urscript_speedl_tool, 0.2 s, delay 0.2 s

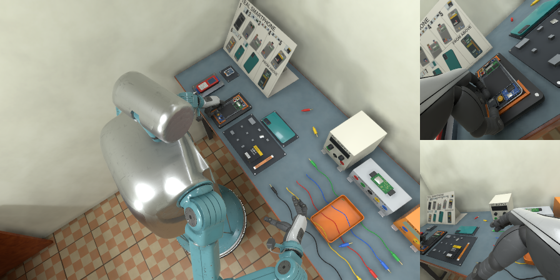R 67 998 215, -43 57 69, 85 0 53, 96, tips 15 -12 123, 21 106 124, 4 106 125. L -182 1213 757, 7 100 0, -82 5 -57, 13, tips 18 -27 107, 18 -67 108, 7 -44 72. Base. Camera 1224, -16 88 44, 98 17 0

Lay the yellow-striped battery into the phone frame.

speedl(in_tool([0.000, 0.000, 0.000, 0.00, 0.00, 0.00]), a=5) # right
rq_move(0) # right
set_thumb([0.000, 0.000, 0.000]) # right
set_index([0.000, 0.000, 0.000]) # right
set_middle([0.000, 0.000, 0.000]) # right
speedl(in_tool([0.003, -0.002, -0.034, 0.00, 0.00, 0.00]), a=5) # left
rq_move(219) # left
set_thumb([0.000, 0.000, 0.000]) # left
set_index([0.000, 0.000, 0.000]) # left
set_middle([0.000, 0.000, 0.000]) # left
set_base([0.000, 0.000, 0.00])
